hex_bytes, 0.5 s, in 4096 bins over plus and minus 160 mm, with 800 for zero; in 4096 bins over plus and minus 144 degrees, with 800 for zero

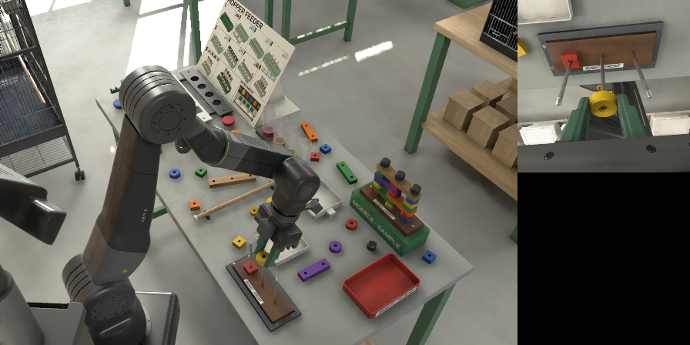R 26 997 712, -29 94 -18, 53 0 -85, 32. Base. Camera 1143, 1 71 70, 100 -1 0

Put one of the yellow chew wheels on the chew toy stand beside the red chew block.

84D7FB8C6800800800FF2800800800
